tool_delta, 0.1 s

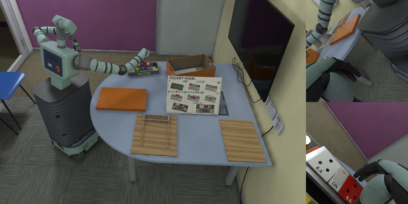R -82 1356 1997, 0 100 0, -15 0 99, 63, tips 13 3 105, 20 76 106, 6 80 106. L -726 1289 2101, 0 100 0, -70 0 71, 54, tips 13 -6 104, 20 -72 106, 5 -73 105. Base. Camera 1419, 1 68 73, 100 -2 0

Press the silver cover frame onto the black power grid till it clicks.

R500500508500500500499t500500500i500501500m500497499 L500500500500500500499t500501500i500500500m500500500 B500500500
